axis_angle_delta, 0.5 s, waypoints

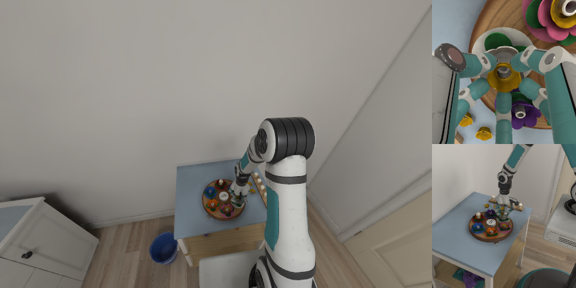R 476 -19 76, 0 0 -100, 93 37 0, 34, tips 0 -26 146, 24 -8 146, 15 20 147, -14 20 147, -23 -8 147. Base. Camera 27 176 873, 77 -10 -63, -13 -99 0

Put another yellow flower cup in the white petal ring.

position: -0.1 -0.1 -0.8; rotation: 0.66 -0.01 -0.75 0.7; gripper: 1.9; thumb: 0.0 0.2 -0.1; index: -0.5 0.2 -0.2; middle: -0.3 -0.4 -0.2; ring: 0.3 -0.4 -0.2; little: 0.5 0.2 -0.2
base: 0.0 0.0 0.0
